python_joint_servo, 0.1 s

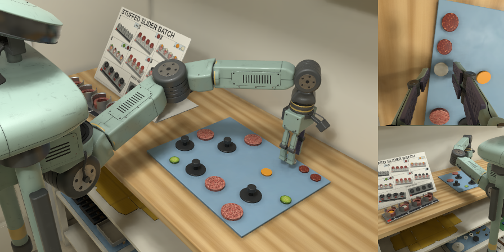R joints -13 108 91 66 73 97 30, 804 -225 42, 0 0 -100, -99 -11 0, 46. Torso joints 585. Base. Camera -61 -776 757, 54 64 -54, 77 -64 2
arm.servo_j([-0.228, 1.890, 1.583, 1.154, 1.273, 1.687, 0.522])
arm.gripper.move(0.046)
torso.move(0.585)
base.move(0.000, 0.000, 0.000)

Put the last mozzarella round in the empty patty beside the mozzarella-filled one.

arm.servo_j([-0.234, 1.875, 1.592, 1.172, 1.282, 1.669, 0.515])
